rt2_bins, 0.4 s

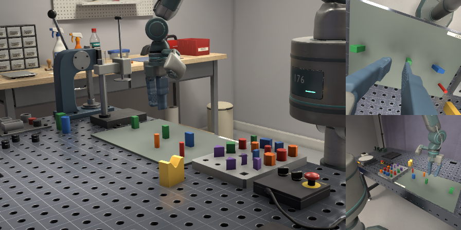R 581 -210 114, -1 2 -100, -21 98 2, 30. Base. Camera 1148 1090 425, -41 -88 -24, -90 43 -4

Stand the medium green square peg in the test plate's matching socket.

0 147 54 125 127 127 128 171 128 128 128
